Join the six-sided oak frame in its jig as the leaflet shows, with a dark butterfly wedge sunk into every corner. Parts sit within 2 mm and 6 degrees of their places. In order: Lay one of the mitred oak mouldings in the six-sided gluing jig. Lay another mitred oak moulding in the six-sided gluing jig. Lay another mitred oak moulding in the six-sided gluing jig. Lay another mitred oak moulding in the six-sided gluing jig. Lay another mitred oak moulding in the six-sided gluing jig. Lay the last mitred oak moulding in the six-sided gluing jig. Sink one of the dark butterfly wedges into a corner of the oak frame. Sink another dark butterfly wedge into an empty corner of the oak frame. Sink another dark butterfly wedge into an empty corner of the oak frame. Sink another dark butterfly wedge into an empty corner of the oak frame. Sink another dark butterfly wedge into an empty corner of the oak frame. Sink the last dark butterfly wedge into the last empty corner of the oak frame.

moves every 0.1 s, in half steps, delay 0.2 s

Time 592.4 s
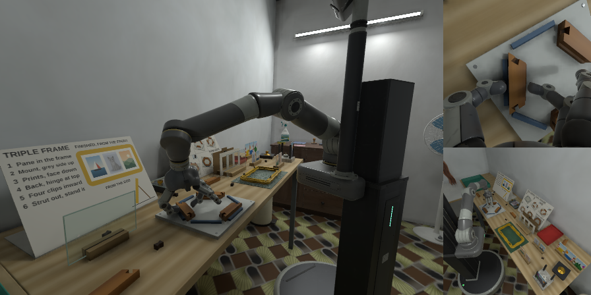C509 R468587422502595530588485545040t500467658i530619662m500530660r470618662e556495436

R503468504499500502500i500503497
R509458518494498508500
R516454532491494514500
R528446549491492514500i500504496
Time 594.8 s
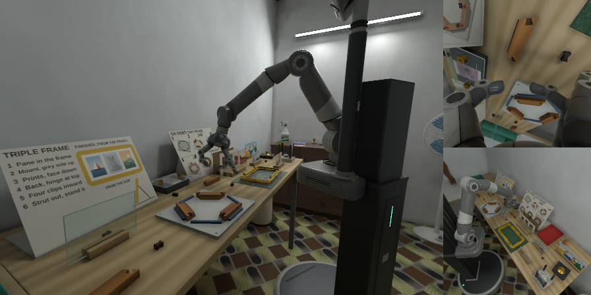C509 R488570501475595484595520475046t500464658i530622660m500534660r470624657e583451482

R489528532525530461500e409590420
R491520524515526463500e417590450
R492514521505522469500e431580487
R493512519500516476500e446564512
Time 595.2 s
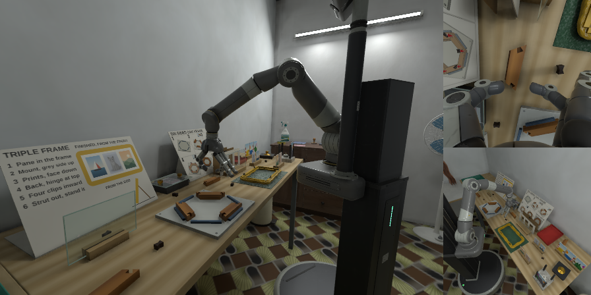C509 R487577509501600509590503456046t500464658i530622660m500534660r470624657e567464466

R494510517498512481500
R496506509497508488500
R498502504
R500500500501502498500
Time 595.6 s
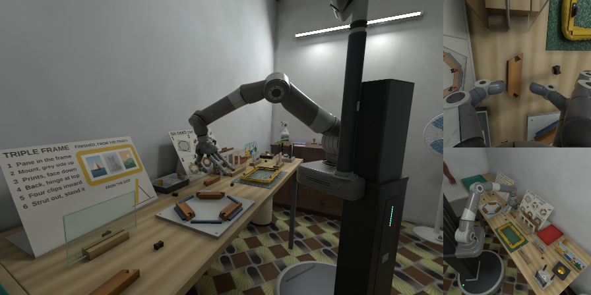C509 R486580513522597509582487444046t500464658i530622660m500534660r470624657e555478467

hold
hold
R500512500
R502524501t500503500i500503497m500495500
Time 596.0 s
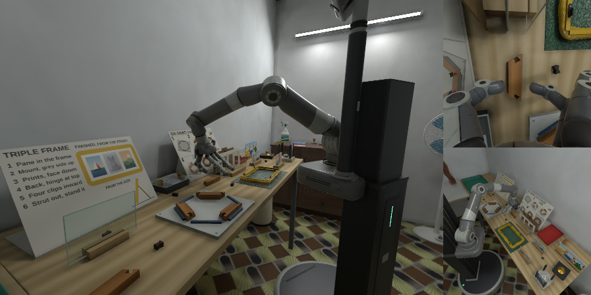C509 R486580514525597508580485442046t500464658i530622660m500534660r470624657e553480468

R503532499
R504530497t500503500m500495500e494514489
R504526497m500499500e495514482
R504518497t500504499i500502498m500497498r500499501e497510483
